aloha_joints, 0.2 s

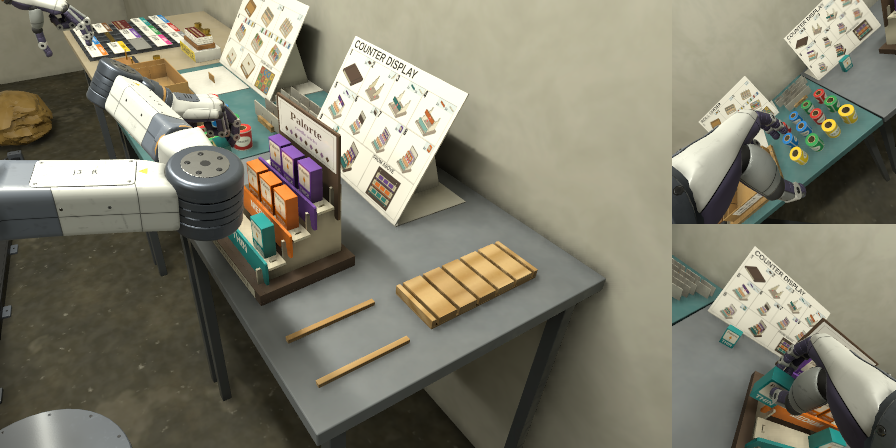R joints 82 34 -80 122 29 -106 92, 555 -111 186, 32 -9 -94, 90 -27 33, 20, tips 16 28 124, 24 63 125, 7 63 125, -10 43 56, -22 42 51. L joints 100 92 -79 114 97 -62 2, 483 395 273, 16 -7 -98, -91 37 -18, 76, tips 15 -1 125, 24 -92 125, 6 -92 125, -10 -40 66, -21 -39 59. Torso joints 652. Base. Camera 91 -929 664, 55 59 -59, 73 -68 0
[1.753, 1.603, -1.383, 1.997, 1.697, -1.084, 0.041, 0.79, 0.015, -0.001, 0.125, 0.024, -0.092, 0.125, 0.006, -0.092, 0.125, -0.010, -0.040, 0.066, -0.021, -0.039, 0.059, 1.425, 0.586, -1.405, 2.131, 0.514, -1.846, 1.601, 0.21, 0.016, 0.028, 0.124, 0.024, 0.063, 0.125, 0.007, 0.063, 0.125, -0.010, 0.043, 0.056, -0.022, 0.042, 0.051, 0.652, 0.000, 0.000, 0.000]

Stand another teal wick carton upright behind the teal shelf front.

[1.753, 1.603, -1.383, 1.997, 1.696, -1.086, 0.042, 0.79, 0.015, -0.001, 0.124, 0.024, -0.093, 0.125, 0.006, -0.093, 0.125, -0.010, -0.040, 0.066, -0.021, -0.039, 0.059, 1.427, 0.786, -1.390, 2.292, 0.542, -1.766, 1.552, 0.06, 0.017, 0.041, 0.121, 0.023, 0.056, 0.124, 0.006, 0.058, 0.123, -0.010, 0.043, 0.055, -0.021, 0.041, 0.051, 0.652, 0.000, 0.000, 0.000]
